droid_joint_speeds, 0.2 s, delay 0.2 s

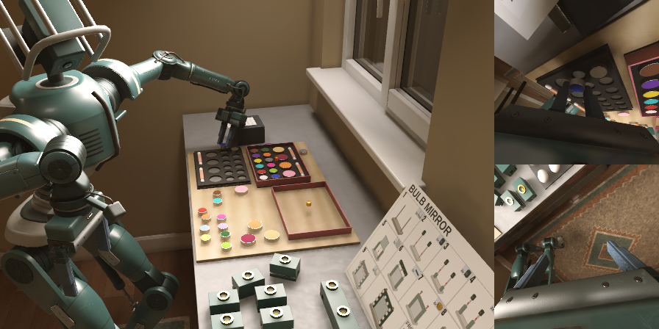R joints 25 100 -5 111 -73 105 -159, 321 -451 319, 0 0 -100, 0 -100 0, 110. L joints 49 86 -75 64 -62 90 -144, 282 574 60, -22 -45 -86, 90 -43 0, 28. Torso joints 371. Base. Camera 754 -1053 878, -20 86 -48, 98 21 -3

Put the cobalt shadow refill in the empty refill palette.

[0.01, 0.00, -0.01, 0.00, 0.00, 0.00, 0.00, 0.00, -0.05, -0.04, -0.02, -0.04, 0.02, -0.06, -0.04, 0.77, 0.000, 0.000, 0.000, 0.00]
